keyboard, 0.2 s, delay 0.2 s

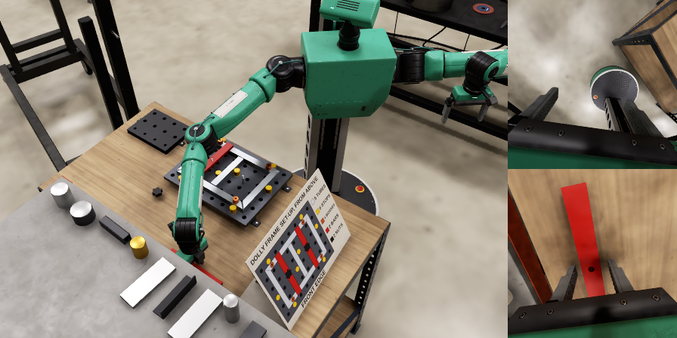R -236 1397 844, 0 100 -1, 60 1 80, 52. L 668 1080 1209, 0 100 0, -100 0 -5, 110. Base. Camera 1411, -2 74 68, 100 3 0

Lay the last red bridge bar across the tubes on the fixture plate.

R> x46
